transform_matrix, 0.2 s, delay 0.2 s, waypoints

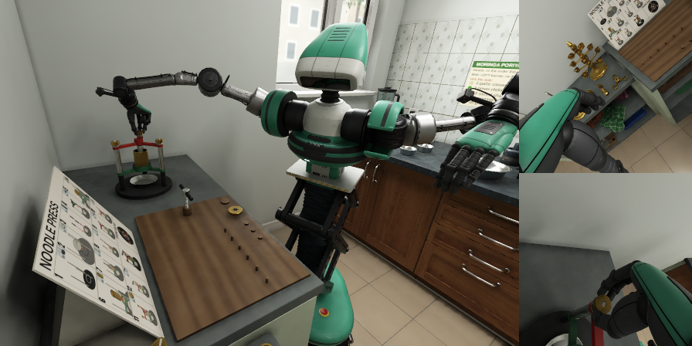R 376 -721 233, 0 0 -100, -89 -46 0, 21, tips 17 29 124, 24 65 125, 6 66 125, -10 43 56, -22 42 51. L 322 411 322, 1 0 -100, -87 50 -1, 96, tips 15 12 123, 21 -106 124, 4 -106 125, -13 -107 122, -28 -104 102. Base. Camera 1003 339 539, -77 -51 -39, -57 82 5
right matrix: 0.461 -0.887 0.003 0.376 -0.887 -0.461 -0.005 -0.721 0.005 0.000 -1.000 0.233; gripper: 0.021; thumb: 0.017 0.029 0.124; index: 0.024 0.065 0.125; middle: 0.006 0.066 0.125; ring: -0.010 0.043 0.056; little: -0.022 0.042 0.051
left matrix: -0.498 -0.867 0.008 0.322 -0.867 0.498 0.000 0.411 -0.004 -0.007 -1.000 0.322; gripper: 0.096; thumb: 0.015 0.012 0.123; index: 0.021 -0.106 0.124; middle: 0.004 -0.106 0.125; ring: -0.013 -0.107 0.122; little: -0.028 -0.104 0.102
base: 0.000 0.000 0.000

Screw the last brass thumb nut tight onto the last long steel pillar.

right matrix: 0.465 -0.885 0.000 0.376 -0.885 -0.465 0.002 -0.720 -0.002 -0.001 -1.000 0.232; gripper: 0.023; thumb: 0.017 0.028 0.124; index: 0.024 0.067 0.125; middle: 0.006 0.068 0.125; ring: -0.010 0.042 0.056; little: -0.021 0.041 0.051
left matrix: -0.493 -0.870 0.008 0.323 -0.870 0.493 -0.003 0.412 -0.001 -0.009 -1.000 0.322
